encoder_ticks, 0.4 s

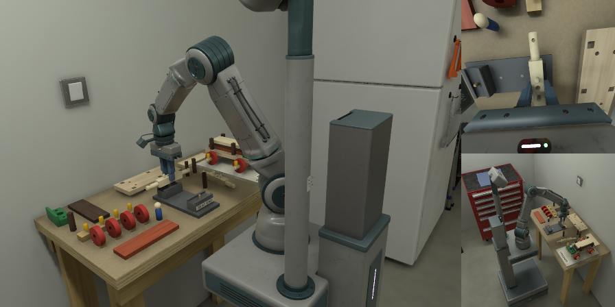R joints -42 23 -46 113 20 53 76, 499 30 82, 0 0 -100, 100 -1 0, 23. Torso joints 457. Base. Camera -415 743 575, 62 -71 -35, -76 -64 -5
1572,2305,1523,3331,2281,2651,2908,23,457,0,0,2048

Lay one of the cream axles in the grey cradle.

1579,2315,1531,3340,2291,2635,2899,0,457,0,0,2048
